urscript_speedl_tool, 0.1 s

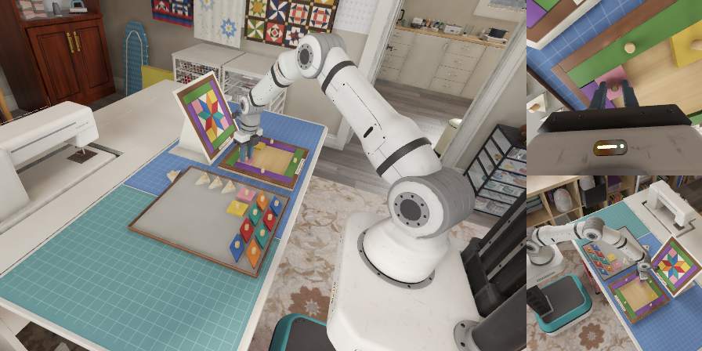R 8 625 955, 0 100 1, 69 0 72, 28. Base. Camera 662, 7 59 80, 99 -12 0

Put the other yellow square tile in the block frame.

speedl(in_tool([0.003, 0.000, -0.037, 0.00, 0.00, 0.00]), a=5)
rq_move(191)
set_base([0.000, 0.000, 0.00])
